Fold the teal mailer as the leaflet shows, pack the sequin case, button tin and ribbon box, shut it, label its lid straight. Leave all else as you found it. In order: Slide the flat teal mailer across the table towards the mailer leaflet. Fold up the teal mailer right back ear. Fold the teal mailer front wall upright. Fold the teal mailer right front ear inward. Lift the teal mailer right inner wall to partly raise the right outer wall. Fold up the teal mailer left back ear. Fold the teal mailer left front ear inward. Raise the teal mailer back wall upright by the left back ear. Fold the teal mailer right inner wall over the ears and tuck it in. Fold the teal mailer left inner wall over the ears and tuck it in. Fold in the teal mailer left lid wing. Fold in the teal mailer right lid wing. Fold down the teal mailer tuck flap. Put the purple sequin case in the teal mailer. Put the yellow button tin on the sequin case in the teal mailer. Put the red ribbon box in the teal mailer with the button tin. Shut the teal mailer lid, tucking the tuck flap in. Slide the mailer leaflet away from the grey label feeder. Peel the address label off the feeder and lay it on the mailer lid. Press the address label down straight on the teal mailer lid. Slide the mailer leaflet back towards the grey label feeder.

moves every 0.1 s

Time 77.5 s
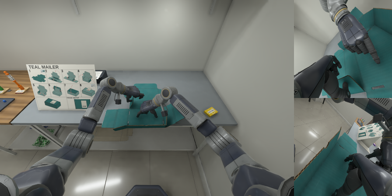C545 R498646354500600508400499502075t515486622i515606623m506544574r490540566l479539559e573609295 L481639381505597523404511476029t516484607i516423608m506456574r490460566l479461560e431611296

Rt501506502i501493502 L524522499498506507500
Rt501506502i501491503 L519524500
Ri501490503 L510515500500501501500
R502512498t501507502i501488503 L501503500
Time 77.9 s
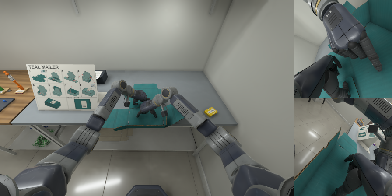C545 R498646354499600508400499502074t515486622i515606623m506544574r490540566l479539559e573609295 L489647381500598521402504481029t516484607i516423608m506456574r490460566l479461560e436610298

Ri501487503 L491487500501500497500
Rt501508503i501486504 L481475500502500494500t499501500
L472475500502499492500
Rt501509503 L467480499501499491500e481502493
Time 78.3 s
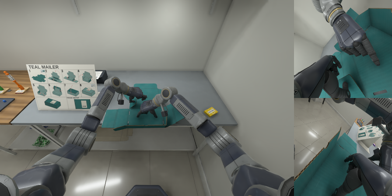C545 R498646354499600508400499502074t515486622i515605624m506544574r490540566l479539559e573609295 L482639381506597523402511481029t516484607i516422608m506456574r490460566l479461560e431611297

Rt502509503 L468485500499499493500e483497497
Rt502510503 L471487501496499498500
L477485501492500504500
Ri502487503 L482483500490501508500
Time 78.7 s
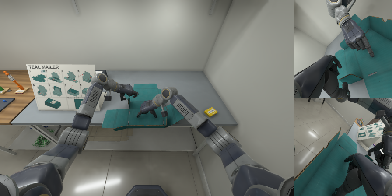C545 R498646354499600508400499502073t515486622i515605624m506544574r490540566l479539559e574609295 L469632381510598518403513479030t516484607i516423608m506456574r490460566l479461560e426607298

Rt502511503 L490489500493501506500
L497496500
hold
Rt502512503
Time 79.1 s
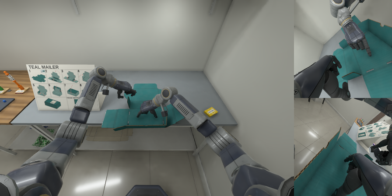C545 R498646354499600508400499502074t515486622i515605624m506544574r490540566l479539559e574609295 L466629380505599512402507480030t516484607i516423608m506456574r490460566l479461560e425603301

hold
Rt502513504
L500501501
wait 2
Rt502513503
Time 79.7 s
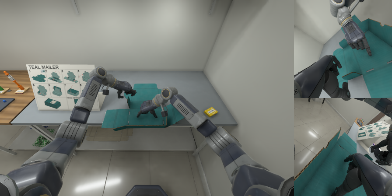C545 R498646354499600508400499502073t515487623i515605624m506544574r490540566l479539559e574609295 L466630380505599512402507480030t516484607i516423608m506456574r490460566l479461560e425602301

hold
Rt502513504
hold
hold
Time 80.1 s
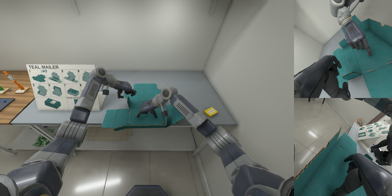C545 R498646354499600508400499502073t515487623i515605624m506544574r490540566l479539559e573609295 L466630380505599512402507480030t516484607i516423608m506456574r490460566l479461560e425602301

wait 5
Lt501501503i499497505
Lt503508512i498488514
Rt502513504i501486504 Lt500518516i499478515
Rt502514504 Lt499523512i501477509
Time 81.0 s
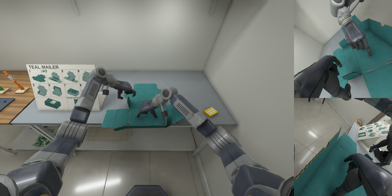C545 R498646354499600508400499502072t515487623i515605624m506544574r490540566l479539559e573609295 L466630380505599512402507480045t518493619i514408622m506456574r490460566l479461560e425602301

Lt499519504i501487502
Ri501486503 Li501495500
Lt499504500
Lt498502500
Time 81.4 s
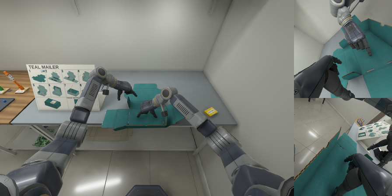C545 R498646354499600508400499502072t515488623i515605624m506544574r490540566l479539559e573609295 L466630380505599512402507480071t516511623i515394624m506456574r490460566l479461560e425602301

Lt499501500
hold
L498498495499500501500t500490502i500511502
R502513498499500499500 L492490481497499505500t500488502i500517502
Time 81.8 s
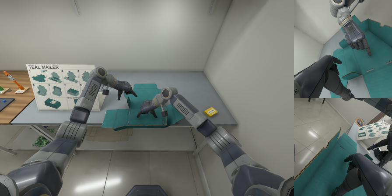C545 R498646354499600508400499502072t515487623i515605624m506544574r490540566l479539559e573609295 L466630380505599511402507480071t515512623i515395624m506456574r490460566l479461560e425603301

R502514498 L486484469495497508500t500489501i500515501
R502515498 L484483463494496508500t500490500i500504500
R502515499499500499500 L484485462493496508500t500492500i500503500
L484489462494496506500t500497500i500507500m500500499r500500499l500500499
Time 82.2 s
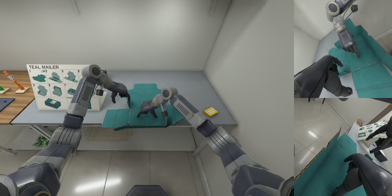C545 R498646354499600508400499502072t515487623i515605624m506544574r490540566l479539559e573609295 L459622364492600503404493474047t515496625i515410626m506456574r490460566l479461560e419606296

Rt502515504 L484493461495496504500t500503500i499500500m499500500r500499500l501500500
L482498459496496503500t500497500i500503500m500500499r500499500e484513478
L482500458496496502500t500484499i501513499m500500498r500500498l500500498e475510473
L486502456497497501500t501473497i502525497m500500497r500500497l500500497e472507470
